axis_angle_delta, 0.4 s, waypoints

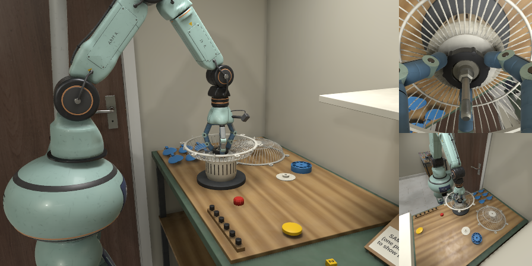R 437 30 133, 0 0 -100, -96 -28 0, 50, tips 0 -33 146, 29 16 147, -29 17 147. Base. Camera 19 -992 494, 31 91 -27, 94 -33 -3

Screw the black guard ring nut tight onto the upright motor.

position: 0.0 0.0 0.2; rotation: 0.00 -0.02 1.00 11.0; gripper: 6.9; thumb: 0.0 -1.0 0.1; index: 0.8 0.5 0.0; middle: -0.8 0.5 0.0
base: 0.0 0.0 0.0
